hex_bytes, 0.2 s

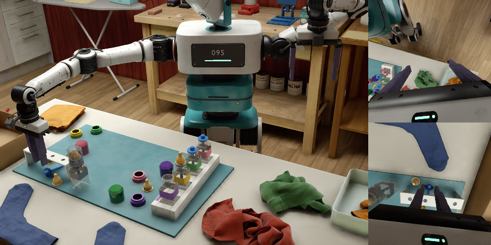R -557 824 1279, 0 100 0, -84 0 55, 32. L 416 586 1372, 0 100 0, 99 0 -12, 128. Base. Camera 916, -2 48 88, 100 5 0

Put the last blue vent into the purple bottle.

8007F693C800800800C01800800800800800800000800800800
